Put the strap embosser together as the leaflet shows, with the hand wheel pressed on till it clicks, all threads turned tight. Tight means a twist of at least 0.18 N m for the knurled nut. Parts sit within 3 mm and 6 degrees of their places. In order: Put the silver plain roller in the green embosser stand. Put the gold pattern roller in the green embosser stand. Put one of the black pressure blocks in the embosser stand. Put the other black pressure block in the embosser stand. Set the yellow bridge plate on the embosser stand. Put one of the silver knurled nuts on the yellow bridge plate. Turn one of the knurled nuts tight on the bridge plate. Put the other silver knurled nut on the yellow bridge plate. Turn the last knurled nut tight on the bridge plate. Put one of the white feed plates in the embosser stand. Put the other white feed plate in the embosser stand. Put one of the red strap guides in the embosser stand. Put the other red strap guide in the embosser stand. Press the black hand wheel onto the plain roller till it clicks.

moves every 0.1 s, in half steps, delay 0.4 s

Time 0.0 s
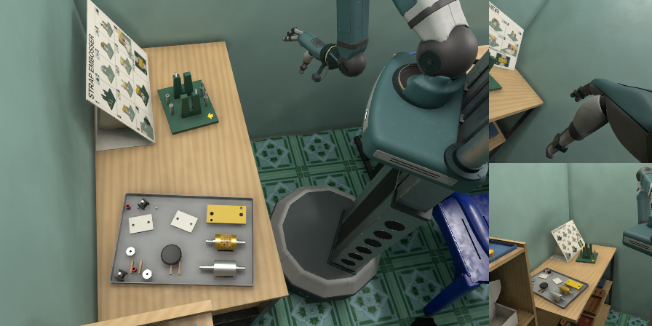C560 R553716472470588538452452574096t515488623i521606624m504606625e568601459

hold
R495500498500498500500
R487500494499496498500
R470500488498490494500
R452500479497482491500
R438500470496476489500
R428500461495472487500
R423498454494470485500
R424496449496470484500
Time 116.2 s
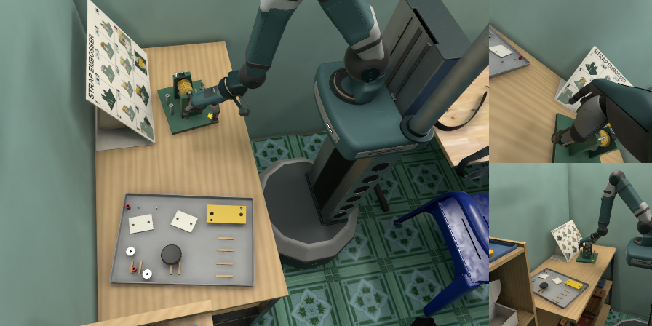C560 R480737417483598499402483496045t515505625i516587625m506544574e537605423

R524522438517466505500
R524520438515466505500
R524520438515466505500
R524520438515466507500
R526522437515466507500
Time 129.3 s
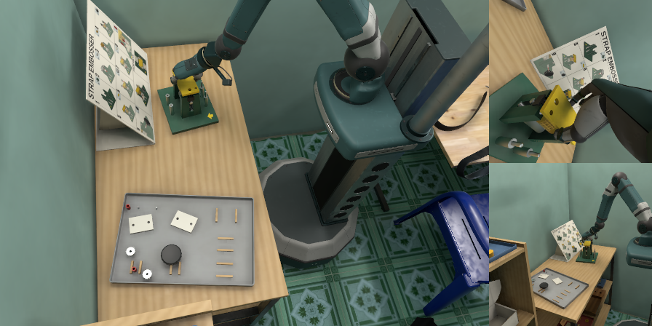C560 R465736454486592538403496474035t514512624i516579626m506545562e536607437

hold
hold
R502500499t500517498i501483497
Rt500506500i500494500
Rt500499500i500501500
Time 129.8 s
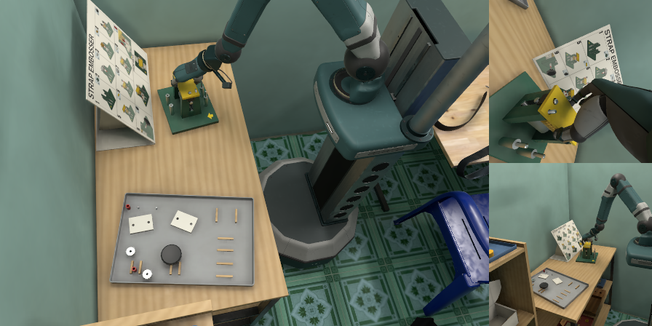C560 R465738454486591538403496474036t515511625i516579626m506545562e533609438

R500498500t500497500i500503500
Rt500495500i500504500
Rt500493500i500508500m500499505
Rt500496500i500506500m500498507
Rt500499500m500498508
Rm500500506
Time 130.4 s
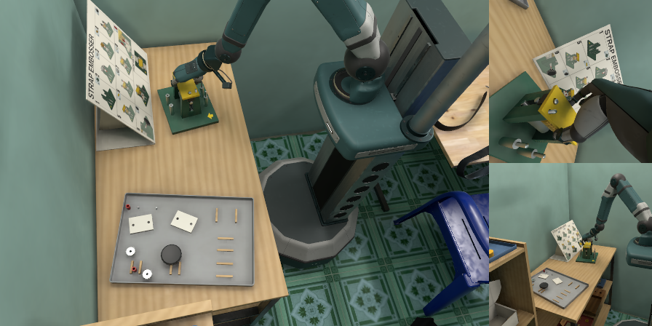C560 R465738454486591538403496474039t515509625i516581626m506545562e533609438

Rt500501500i499500500m500500505
Rt500501500
Rm500500502
hold
hold
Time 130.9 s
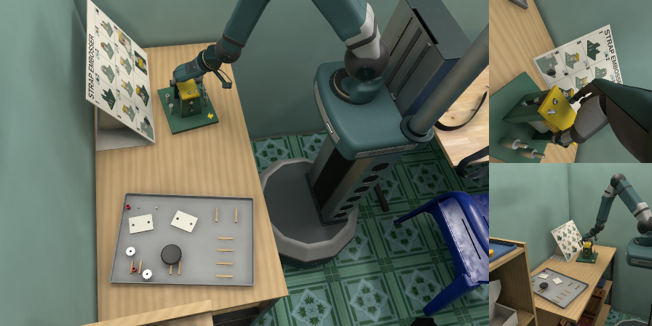C560 R465738454486591538403496474046t515505625i516588626m506543571e533609438

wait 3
R500492500
R500484500
R500472496
R496464484500498500500t500505500i500497500
R491464459498492501500t500511500i500491500
R485470431497486499500i500490500
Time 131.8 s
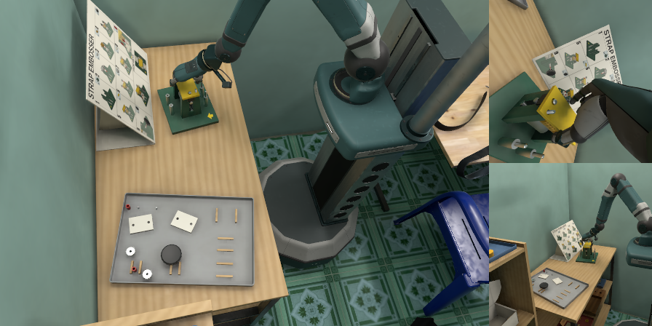C560 R465737454486591538403496474045t515505625i515588626m506543574e534608438

R481480407497482499500t500510500i500490500
R478486393497478499500t500498500i500499500
R478500389497478497500t500505499i501493499m500500499
R475512388497480497500t500502500i500495500m500500501
R477526387495480498500t500504500i500495500
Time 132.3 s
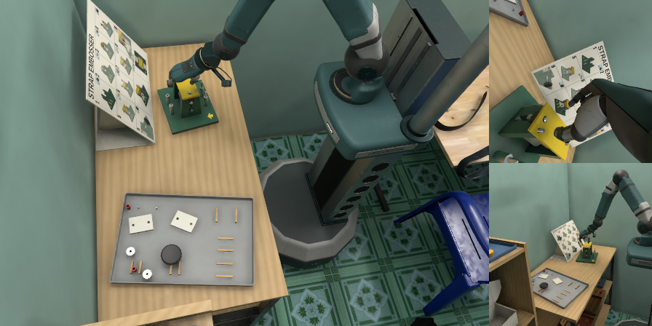C560 R463729444484592536406496467031t515515625i515579626m506543574e539603433

R477532387495480498500t500501500i500499500m500500501
R477534387497480497500t500508499i501491498m500500499
R477534387497482497500t500503500i500499500m500501500
R479534386496482500500t500504499i500496499m500500499
R479534386496482500500t500498501i499504501m500500501
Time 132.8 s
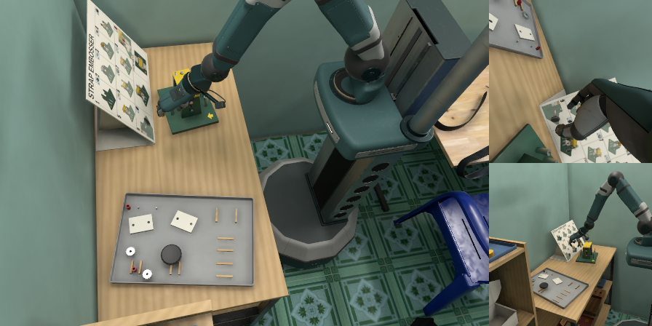C560 R457732416480593530413497451024t515519625i515572626m506543575e536605422

R477534387497484497500t500498500
R477534387497484497500
R477534387497486497500
R480534388497486499500
R480532388497486499500
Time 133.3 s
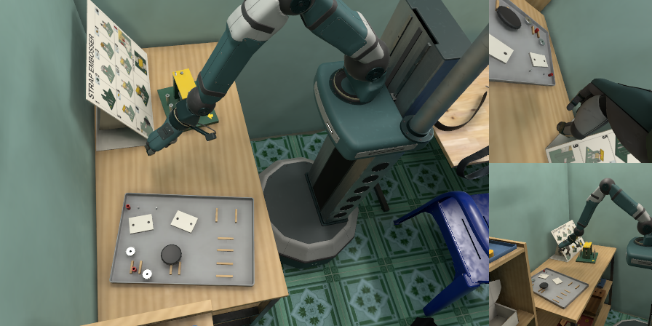C560 R450740388477594525422498437019t515523624i515570625m507543574e528615410

R480532388497488499500
R478532389497488497500
R478532389497488497500
R477528387497490497500
R479526391497490499500
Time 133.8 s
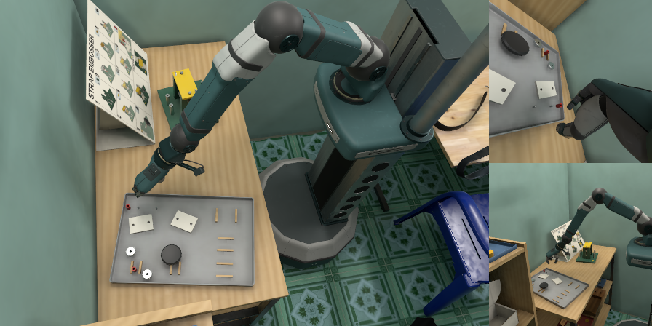C560 R444749359477595520431499428021t515521624i515571626m507543575e523627396

R480526401497490499500
R483526414497492499500
R489524442
R495520470
R498510490
